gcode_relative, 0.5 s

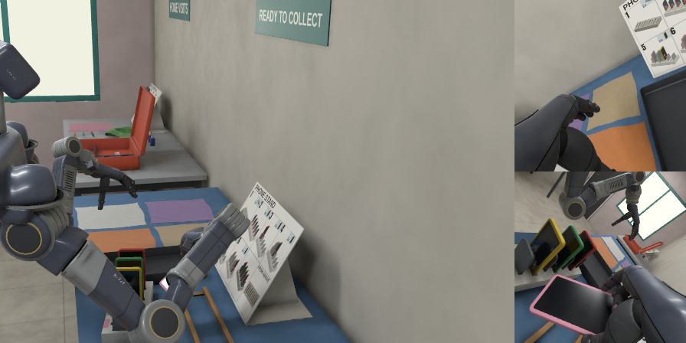R 477 -22 168, 8 28 -96, -26 93 25, 45, tips 15 7 124, 15 88 125, 6 45 63, -10 42 56, -22 42 51. L 399 450 202, 17 3 -99, -97 -17 -17, 96, tips 15 12 123, 21 -106 124, 4 -106 125, -13 -107 122, -28 -104 102. Base. Camera -23 -1289 820, 45 85 -28, 89 -46 4

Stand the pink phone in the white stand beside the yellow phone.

T1 G91 G1 X-30.1 Y-5.0 Z18.6 A6.5 B-12.9 C8.4 S29.6
